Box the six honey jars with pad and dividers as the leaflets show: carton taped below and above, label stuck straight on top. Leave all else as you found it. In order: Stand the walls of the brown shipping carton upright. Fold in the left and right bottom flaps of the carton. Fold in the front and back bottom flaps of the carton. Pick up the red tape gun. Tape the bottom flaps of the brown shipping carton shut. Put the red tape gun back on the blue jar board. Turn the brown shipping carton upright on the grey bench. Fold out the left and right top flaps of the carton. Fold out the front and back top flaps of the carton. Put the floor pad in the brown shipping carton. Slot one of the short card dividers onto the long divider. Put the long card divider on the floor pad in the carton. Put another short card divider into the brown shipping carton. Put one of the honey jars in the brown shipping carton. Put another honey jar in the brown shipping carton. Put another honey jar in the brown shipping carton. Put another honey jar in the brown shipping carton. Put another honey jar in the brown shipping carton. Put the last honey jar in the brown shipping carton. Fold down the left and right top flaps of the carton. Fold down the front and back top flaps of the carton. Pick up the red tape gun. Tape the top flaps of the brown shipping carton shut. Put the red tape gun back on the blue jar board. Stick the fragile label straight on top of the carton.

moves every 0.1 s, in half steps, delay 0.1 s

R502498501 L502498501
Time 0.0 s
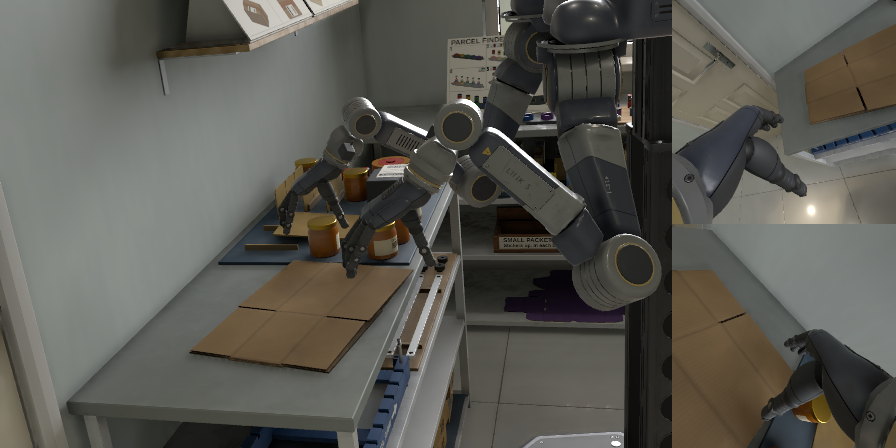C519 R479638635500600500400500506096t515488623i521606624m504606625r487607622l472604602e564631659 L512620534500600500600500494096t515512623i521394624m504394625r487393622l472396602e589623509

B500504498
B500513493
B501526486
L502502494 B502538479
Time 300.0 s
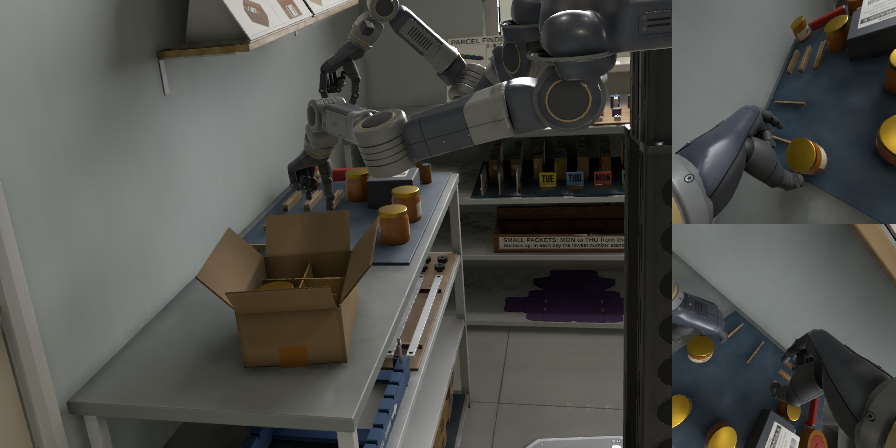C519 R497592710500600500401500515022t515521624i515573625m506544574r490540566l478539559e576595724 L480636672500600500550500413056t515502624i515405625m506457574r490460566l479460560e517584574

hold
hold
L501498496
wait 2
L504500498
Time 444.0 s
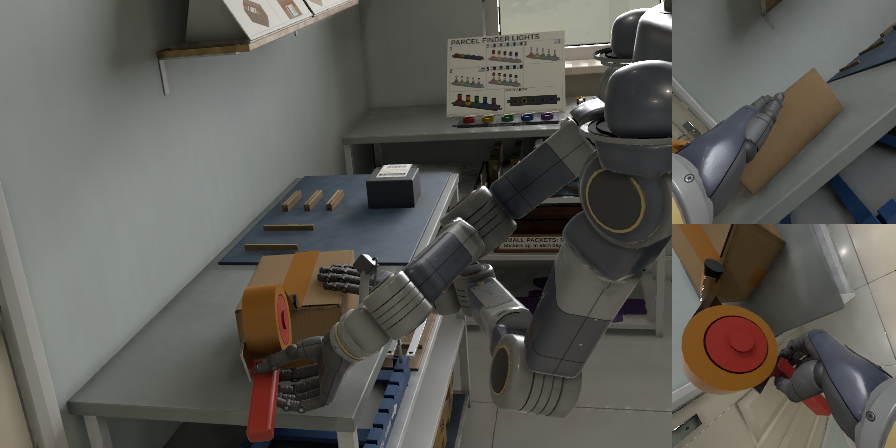C519 R464644500401513505514588545016t513533623i523565626m504562626r488560621l473558609e548614548 L500660571444577532565564460030t555396574i527356597m505347602r483355597l460377585e550634466

R500496476 Li500501501
R501498488i502472489l500499500
R500498500 Li500502502
Li500501501l504512511
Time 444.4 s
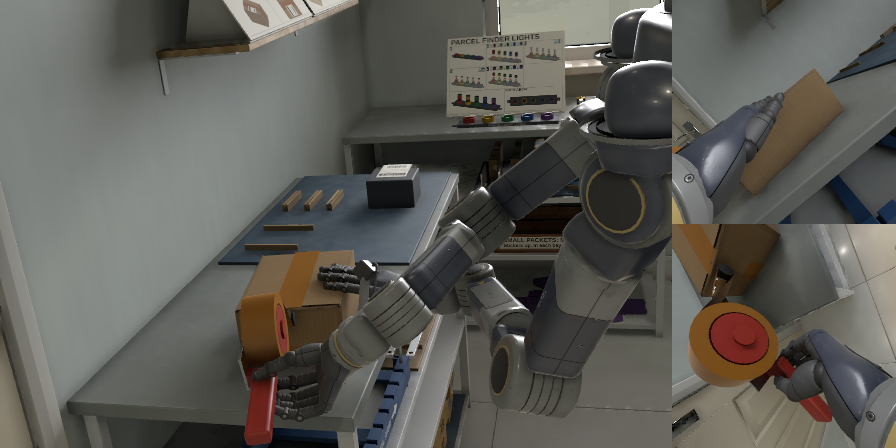C519 R464644496401513505514588545016t514533623i527565627m503562626r488560621l473558609e547613544 L500660572444577532565564460030t555396574i527356597m505347602r483355597l460378586e550634466

Rt501537483i490480492l501497499 Li500502502
Rt505540481i489487494m501492496 Li500501500l505512510
R502498504i492485493l502496499 Li500501501
R503500507t505538482i497477490m501490496l501499500 Li500500499
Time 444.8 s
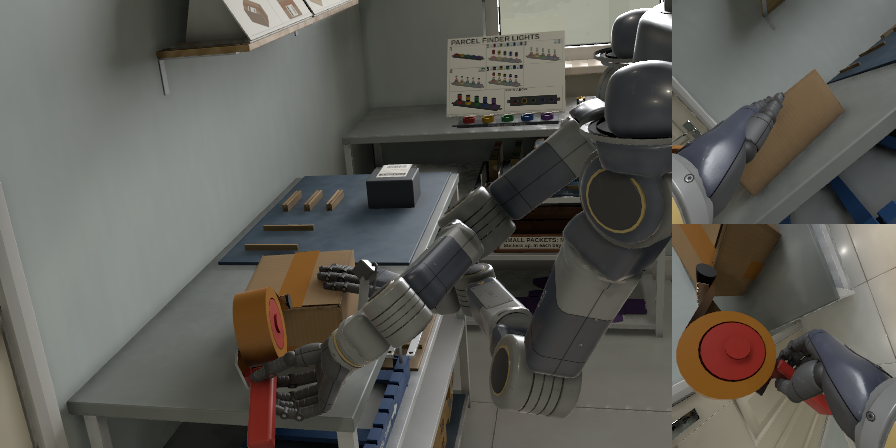C519 R464644496401513505514588545017t512532623i522566626m504562625r488559620l473557608e547612544 L500660572444577532565564460030t555396574i527357597m505347602r483355597l460378586e550634466

Rt502534484i499471489l499500500 Li500500499
Rt499533484i498469488m501488495r500497499 Li500501500
Li500501499
Rt502536483i493474489r500495498l502498500 Li500501500
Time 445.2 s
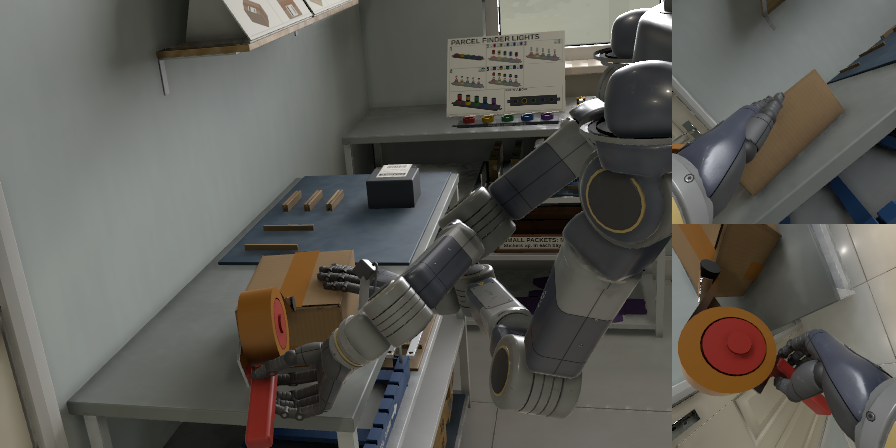C519 R464644497401512505513588545017t513532623i523565626m504562625r488559621l473557609e547613544 L500660572444576533565564460030t555396574i527356597m505347602r483355597l460378586e550634466

R502498501502502501500l500499500 Li500500498
R502498504504508508500 Li500500498
R503496507508512513500t499535483i505470489r500501501l499501500 Li500499496
R504498512506508509500 Li500499496
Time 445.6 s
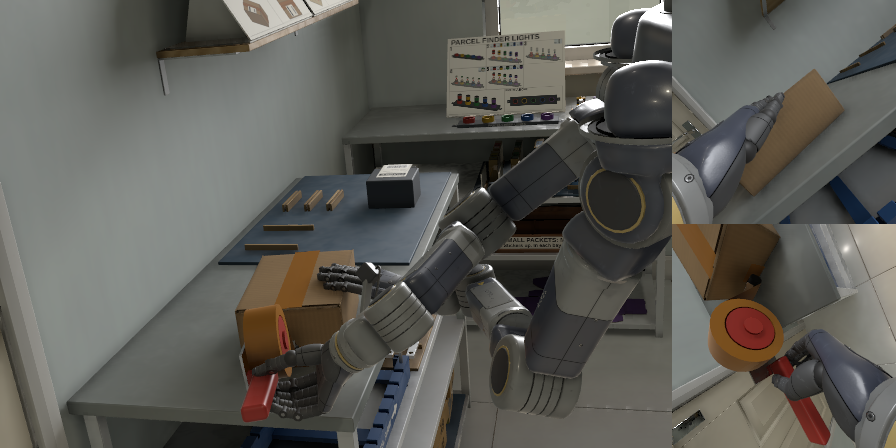C519 R464644497401509509512588546016t518534624i515568626m503562625r488555619l473556608e547613543 L500660572444577533565564460030t555396574i527356596m505346602r483355597l460378585e550634465

R505498518t495534483i502468488r500500501 Li500498495l504513512
R505498521t496534483i493472488m501490495r500495498 Li500501502
R504498519i491477490m500490496r500492497l503497499 Li500500502
R502498511 Li500501503
